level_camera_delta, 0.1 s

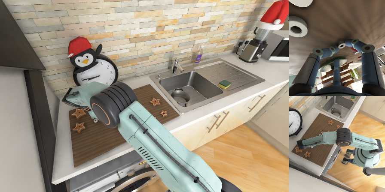R -219 607 465, 48 85 20, 64 -50 58, 41, tips 0 -2 144, 28 16 148, -44 25 146. Base. Camera 1539, 0 68 74, 100 0 0

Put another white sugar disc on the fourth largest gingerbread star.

R500481500500501500498t500500500i498499499m500500500 B500500500
